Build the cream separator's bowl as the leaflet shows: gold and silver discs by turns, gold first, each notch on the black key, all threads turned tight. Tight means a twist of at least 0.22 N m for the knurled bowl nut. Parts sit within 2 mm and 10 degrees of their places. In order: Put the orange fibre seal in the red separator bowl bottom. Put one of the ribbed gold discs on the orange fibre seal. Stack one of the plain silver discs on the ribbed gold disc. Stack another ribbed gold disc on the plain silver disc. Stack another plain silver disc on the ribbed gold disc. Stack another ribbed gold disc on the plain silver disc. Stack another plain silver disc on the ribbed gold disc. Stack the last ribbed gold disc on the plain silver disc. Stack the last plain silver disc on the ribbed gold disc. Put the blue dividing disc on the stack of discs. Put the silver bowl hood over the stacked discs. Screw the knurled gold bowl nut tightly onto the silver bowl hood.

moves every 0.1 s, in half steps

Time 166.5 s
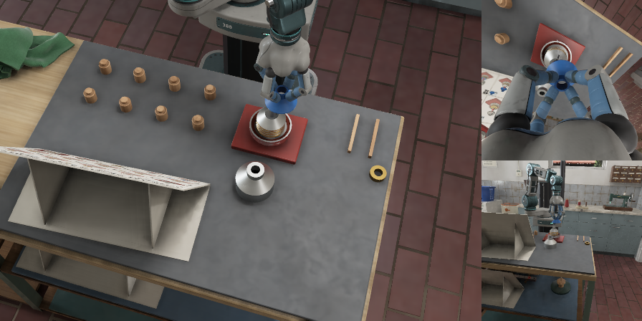C560 R524761444502600492580494441023t500479656i522500656m500521656r479500656e482677505

R465534498
R486528498t500503499i494500498m500493497r504500498
R496518499
R502512500
R502508500t500504498i494500497m500494497r505500498
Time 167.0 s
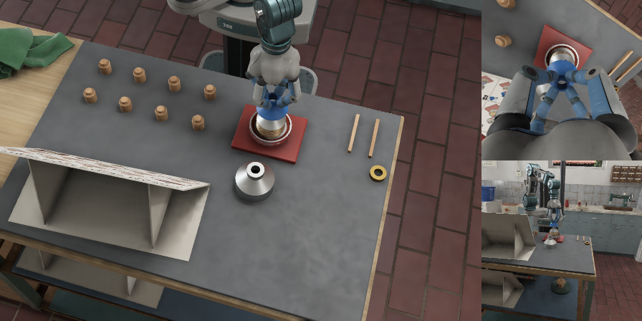C560 R519768444501600492581494441024t500478657i522500657m500521656r479500656e481678505

hold
R500502500
hold
hold
hold
R500502498504500501500
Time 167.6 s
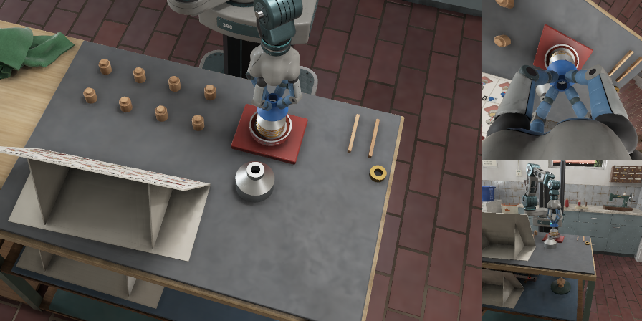C560 R519768444501600492581494441024t500479656i522500656m500522656r479500656e481678505

R500502498511500502500
R500508498
R500514500
R500516502
R500516500
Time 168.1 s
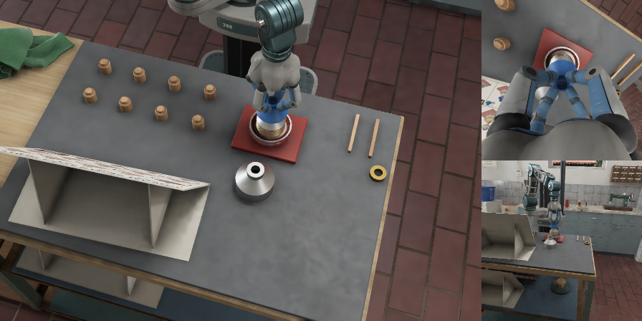C560 R519771444500600497581498441024t500479656i522500656m500522656r479500656e482679502

R500516500
R500516500
R500518500
R500518500
R500516500
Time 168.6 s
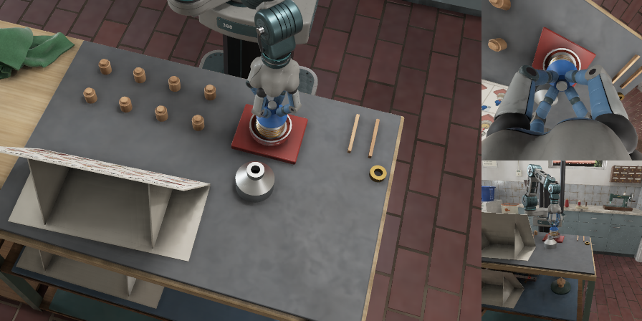C560 R519776444500600497581498441024t500479656i522500656m500522656r479500656e483679500

R500516500
R500514500
R500510500
hold
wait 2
Rt500502499i497500499m500497499r502500499
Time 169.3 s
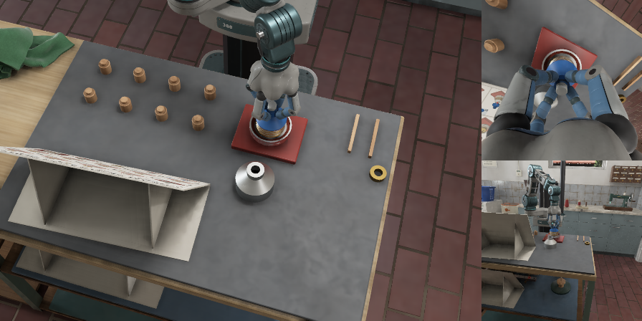C560 R519778444500600497581498441024t500479656i522500656m500522656r479500656e484680499

Rt500499500i499500500m500499500r501500500
Rt500498500i502500500m500502500r498500500
Rt500496500i504500500m500504500r496500500
Rt500489500i511500500m500511500r489500500
Rt500488501i512500501m500513501r487500501
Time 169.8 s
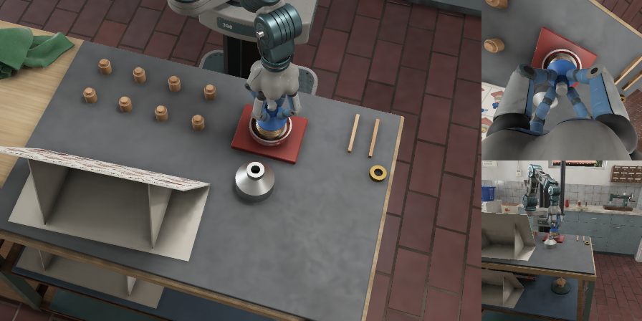C560 R519778444500600497581498441031t500475656i525500657m500525657r476500656e484680499

hold
hold
hold
Rt500499500
R500484500i501500500
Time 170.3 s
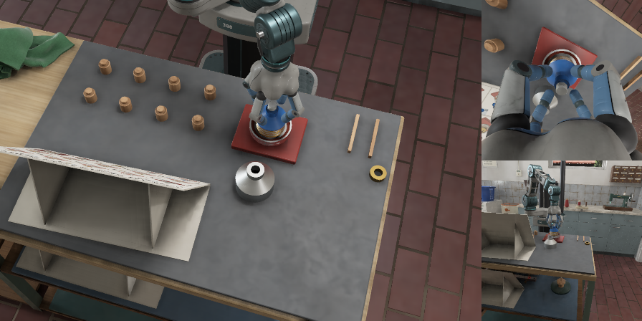C560 R519778444500600497581498441053t500464657i536500658m500536658r464500657e484680499

R500458500
R499444484500492500500
R498450454502480500500
R499470425502470500500
R499488413502464502500
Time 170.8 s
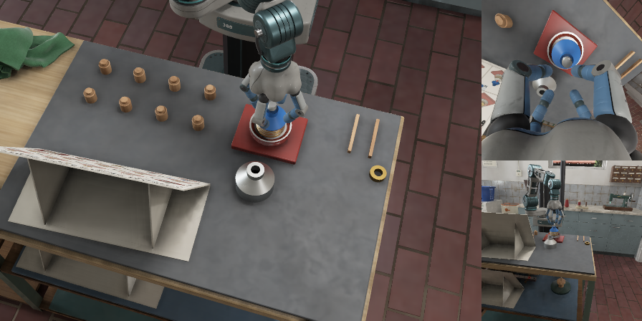C560 R519767433501600498589498455054t500464657i536500658m500536658r464500657e484680496

R492502414502462502500e521532432
R482514416502460502500e513536435
R469524422500462502500
R463530427500462500500
R468536443500470500500
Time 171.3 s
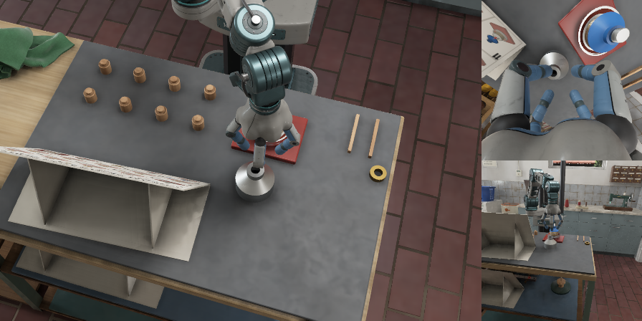C560 R512772413501600501599499488054t500464657i536500658m500536658r464500657e487688479

R478542465498482500500
R491536483498492500500
R497518496
hold
hold
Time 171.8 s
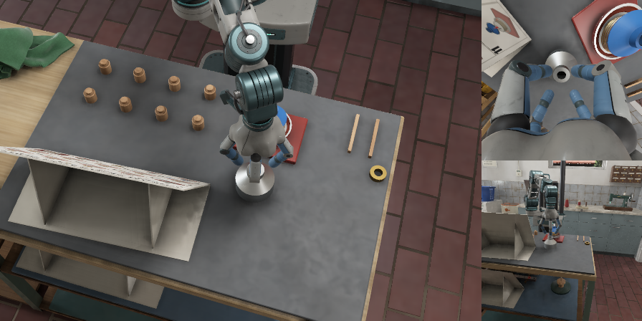C560 R510778410501600500600499494054t500464657i536500658m500536658r464500657e487692474

hold
R500516500
R500532500
R500538500
R500534500
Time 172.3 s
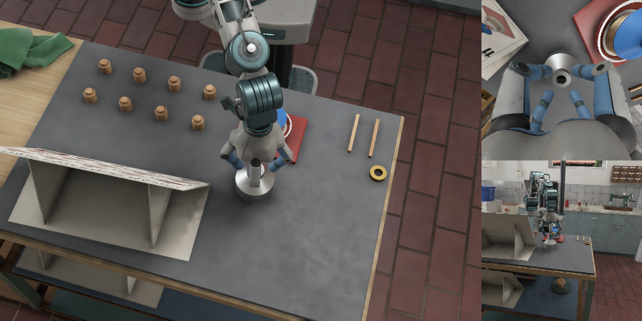C560 R510783409500600500600500494054t500464657i536500658m500536658r464500657e488693473

R498528500
R500522500
R500512500
hold
hold
Rt500506500i494500500m500494500r506500500
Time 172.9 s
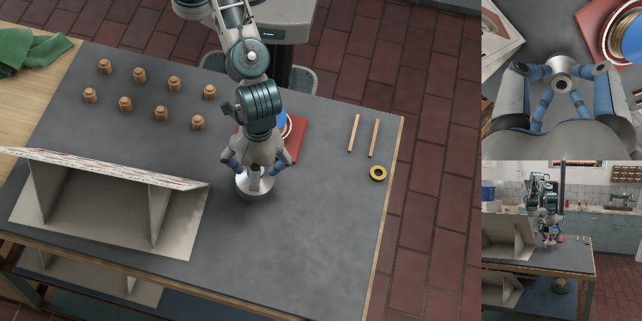C560 R510787409500600500600500494054t500464657i536500658m500536658r464500657e488695472

Rt500512500i488500500m500488500r512500500
Rt500512500i488500500m500488500r512500500
Rt500512500i487500500m500488500r512500500
Rt500502499i498500499m500498499r502500499
Rt500505496i491500495m500491495r508500495
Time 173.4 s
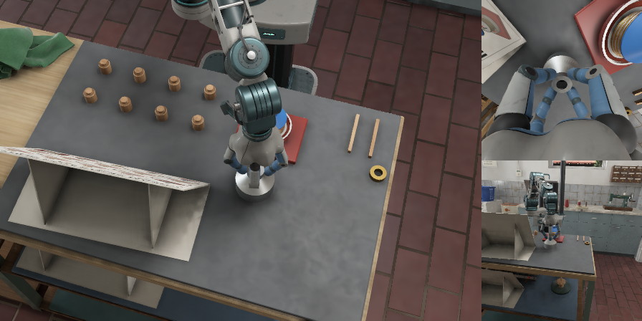C560 R510787409500600500600500494035t500473659i527500659m500527659r473500659e488694472

Rt500510494i484500492m500484492r515500492
Rt500513494i481500491m500481491r519500491
R500494500
R500472502
R501442504
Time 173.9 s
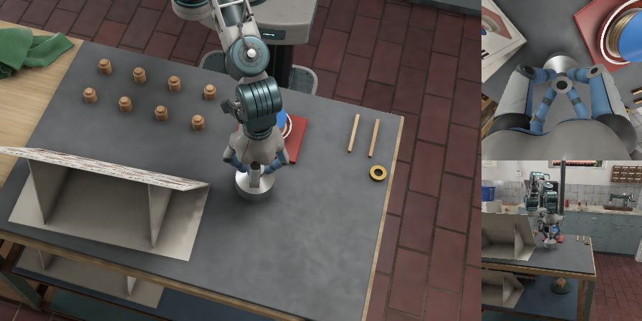C560 R510784410500600500600500494033t500474657i526500658m500526657r474500657e488694473

R505414519
R510398537
R515394550
R514398557
R515406562
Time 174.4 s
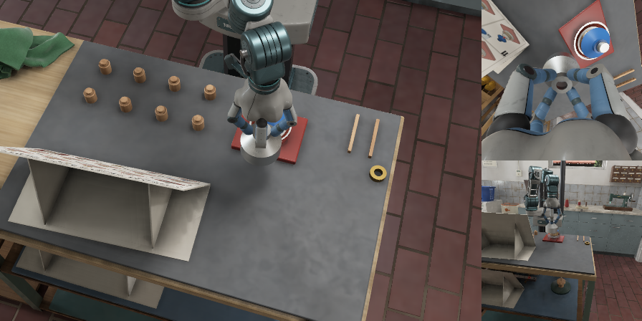C560 R513759421501600499600499494033t500474657i526500658m500526657r474500657e485684485

R518420570
R523450587
R525486599
R521528586
R516560558
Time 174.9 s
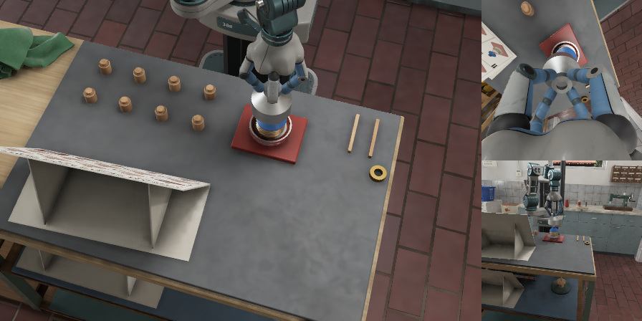C560 R519755442500600499600500494033t500474657i526500658m500526657r474500657e481677502

R509576527e500510502
R502572510e505514491
R498552502500500500500
R500530500
R502514500
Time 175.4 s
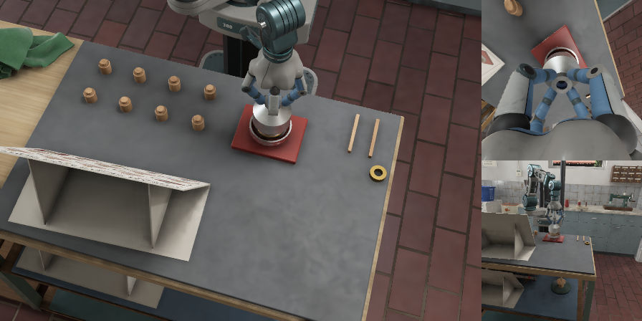C560 R520769444500600500600500494033t500474657i526500658m500526657r474500657e483679501

R498508500
R498504500
R500502500
hold
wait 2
R500498500
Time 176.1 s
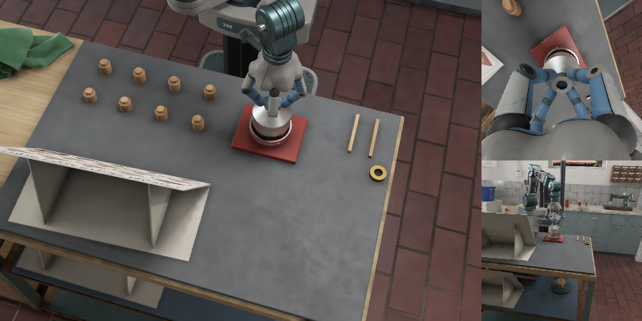C560 R520771444500600500600500494033t500474657i526500658m500526657r474500657e483679500

R498500500
R498504500
R500508502
R500510502
R500512500
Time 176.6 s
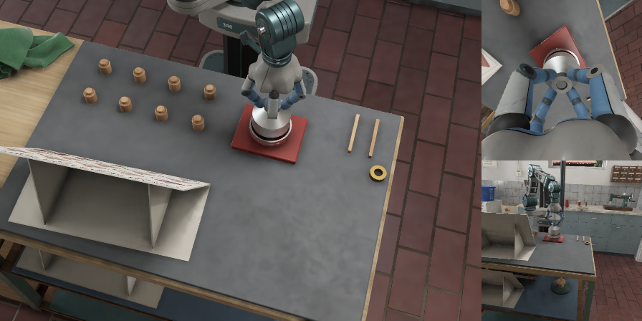C560 R520773444500600500600500494033t500474657i526500658m500526657r474500657e483680500

R500512500
R500512500
R500510500
R500508500
R500506500
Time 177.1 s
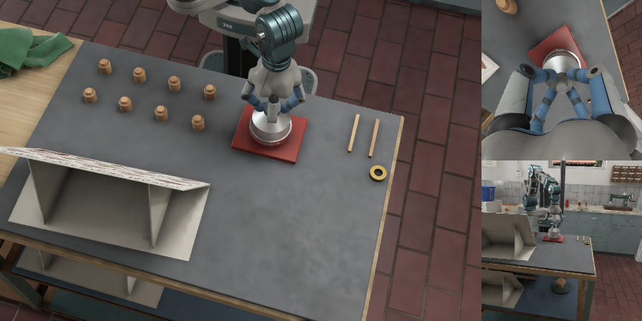C560 R520777444500600500600500494033t500474657i526500658m500526657r474500657e484680499

hold
R500500500
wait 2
R500502500t500508497i486500494m500486494r513500495
Rt500503499i495500498m500495498r505500498
Rt500499500i501500500m500501500r499500500
Rt500497500i503500500m500503500r497500500
Rt500495500i505500500m500505500r495500500
Rt500494500i506500500m500506500r494500500
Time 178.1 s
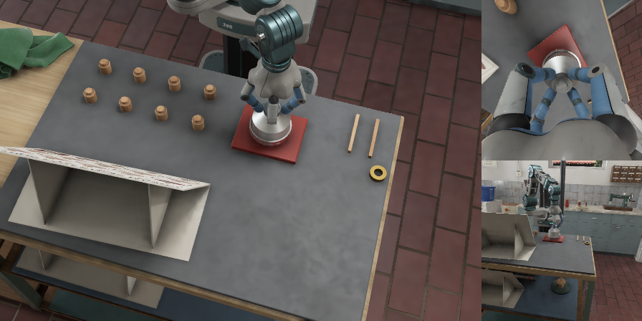C560 R520777444500600500600500494040t500470657i530500658m500529658r471500657e484681498

Rt500496500r496500500
Ri502500500m500502500
R500494500
R500470500
R508448499500496500500
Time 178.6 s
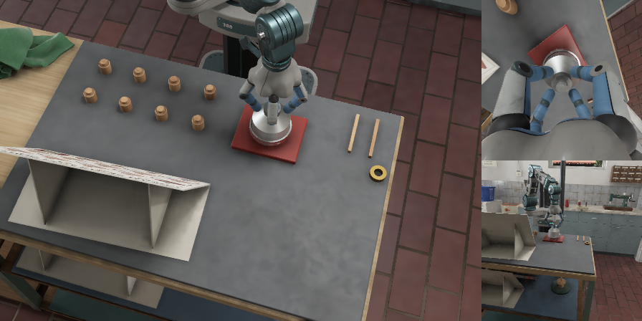C560 R520775444500600500600500494048t500466657i534500658m500534658r467500657e484680499

R534450486500484500500
R566466473500472500500
R585488463500464502500
R587504463500462502500
R585518465500462500500
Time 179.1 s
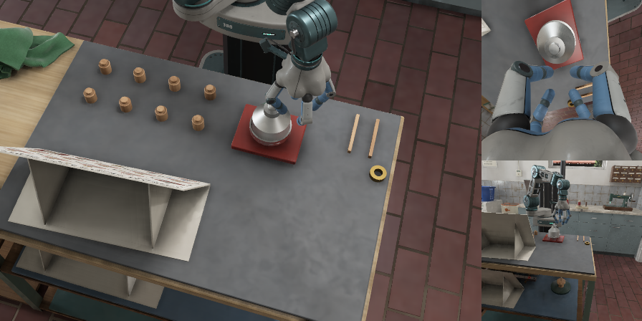C560 R536768437500600500598500518048t500466657i534500658m500534658r467500657e493682491

R583530466500462498500
R583536466500460498500e563538451
R583536466498460500500e567542454
R583536466498462500500
R583536466498462498500
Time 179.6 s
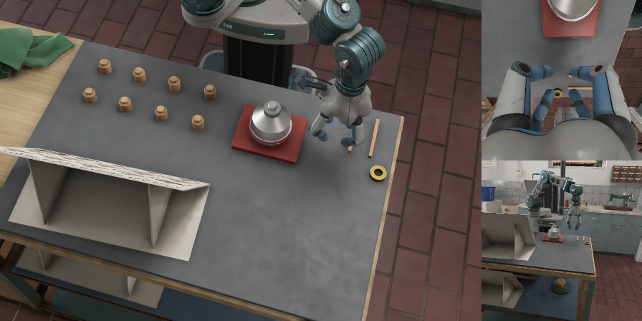C560 R557776428499600501586500551048t500466657i534500658m500534658r467500657e510692478

R583538466498462498500
R581538466498462498500
R581538466500462498500
R576540469500464498500
R553544479498476498500
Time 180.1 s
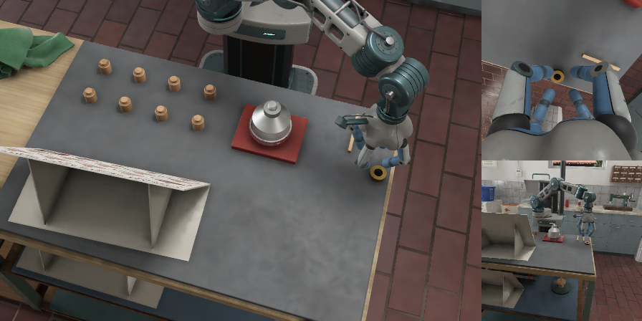C560 R577785419500600501566499576048t500466657i534500658m500534658r467500657e529703467

R527542489498488500500
R507526495
R502510498498498498500
hold
hold
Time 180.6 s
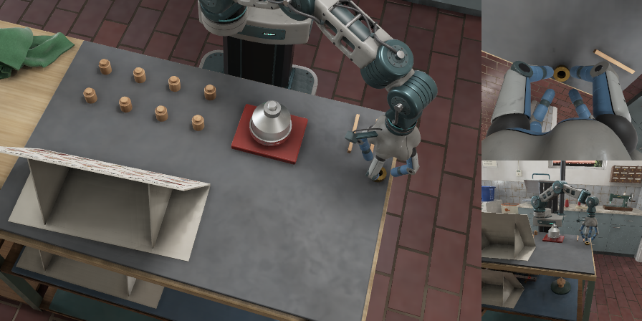C560 R582792417500600500558500581048t500466657i534500658m500534658r467500657e532707465

hold
R500516500
R500532498
R500538498
R502534500
